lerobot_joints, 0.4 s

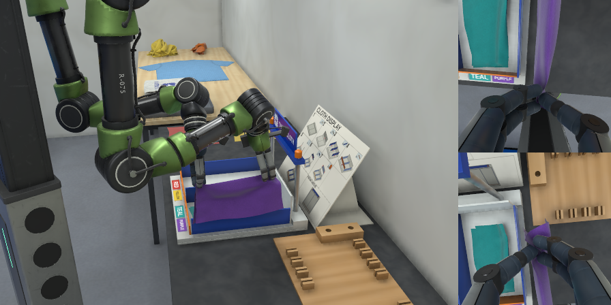R joints 6 -11 117 32 -80 109, 464 -219 225, 19 -12 -97, -48 -88 2, 0, tips 0 -4 145, 12 7 147, -12 10 145. L joints -50 1 107 36 -91 117, 296 -128 226, 1 1 -100, -48 -88 -2, 0, tips 0 14 143, 12 1 145, -12 2 145. Torso joints 838. Base. Camera -298 -1048 795, 55 73 -41, 79 -61 -2
{"right_j1.pos": 6.3, "right_j2.pos": -10.6, "right_j3.pos": 117.1, "right_j4.pos": 31.8, "right_j5.pos": -80.4, "right_j6.pos": 109.3, "right_grip.pos": 0, "right_thumb_x.pos": 0.0, "right_thumb_y.pos": -4.3, "right_thumb_z.pos": 144.8, "right_index_x.pos": 11.5, "right_index_y.pos": 6.6, "right_index_z.pos": 147.4, "right_middle_x.pos": -11.5, "right_middle_y.pos": 9.6, "right_middle_z.pos": 144.6, "left_j1.pos": -49.8, "left_j2.pos": 0.7, "left_j3.pos": 106.6, "left_j4.pos": 35.9, "left_j5.pos": -90.6, "left_j6.pos": 117.1, "left_grip.pos": 0, "left_thumb_x.pos": 0.0, "left_thumb_y.pos": 13.8, "left_thumb_z.pos": 143.4, "left_index_x.pos": 11.5, "left_index_y.pos": 0.7, "left_index_z.pos": 144.8, "left_middle_x.pos": -11.5, "left_middle_y.pos": 1.9, "left_middle_z.pos": 144.8, "t1.pos": 837.6, "forward.pos": 0.0, "left.pos": 0.0, "turn_left.pos": 0.0}

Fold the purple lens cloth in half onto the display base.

{"right_j1.pos": 6.2, "right_j2.pos": -10.6, "right_j3.pos": 117.0, "right_j4.pos": 31.7, "right_j5.pos": -80.4, "right_j6.pos": 109.3, "right_grip.pos": 0, "right_thumb_x.pos": 0.0, "right_thumb_y.pos": 8.0, "right_thumb_z.pos": 138.3, "right_index_x.pos": 11.5, "right_index_y.pos": -6.1, "right_index_z.pos": 141.5, "right_middle_x.pos": -11.5, "right_middle_y.pos": 6.7, "right_middle_z.pos": 143.5, "left_j1.pos": -49.7, "left_j2.pos": 0.7, "left_j3.pos": 106.6, "left_j4.pos": 35.9, "left_j5.pos": -90.6, "left_j6.pos": 117.0, "left_grip.pos": 0, "left_thumb_x.pos": 0.0, "left_thumb_y.pos": 5.7, "left_thumb_z.pos": 140.2, "left_index_x.pos": 11.5, "left_index_y.pos": 6.9, "left_index_z.pos": 141.9, "left_middle_x.pos": -11.5, "left_middle_y.pos": 8.3, "left_middle_z.pos": 141.7, "t1.pos": 837.6, "forward.pos": 0.0, "left.pos": -0.1, "turn_left.pos": 0.0}
